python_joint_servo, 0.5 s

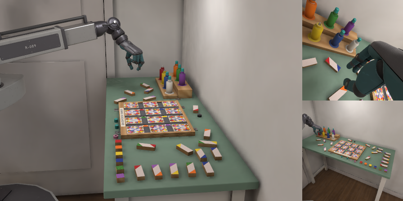R joints -42 98 129 -29 -75 54, 611 399 132, 0 0 -100, 98 -18 0, 22, tips 15 29 122, 24 66 123, 6 66 123, -9 31 78, -18 32 70. Torso joints 550. Base. Camera 988 -1243 557, -17 93 -34, 98 18 0
arm.servo_j([-0.730, 1.706, 0.129, -0.512, -1.305, 0.944])
arm.gripper.move(0.022)
arm.move_thumb(0.015, 0.029, 0.122)
arm.move_index(0.024, 0.066, 0.123)
arm.move_middle(0.006, 0.066, 0.123)
arm.move_ring(-0.009, 0.031, 0.078)
arm.move_little(-0.018, 0.032, 0.070)
torso.move(0.550)
base.move(0.000, 0.000, 0.000)

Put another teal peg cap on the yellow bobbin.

arm.servo_j([-0.622, 1.679, 0.090, -0.595, -1.424, 1.186])
arm.move_thumb(0.015, 0.030, 0.122)
arm.move_middle(0.006, 0.067, 0.123)
arm.move_little(-0.018, 0.033, 0.070)
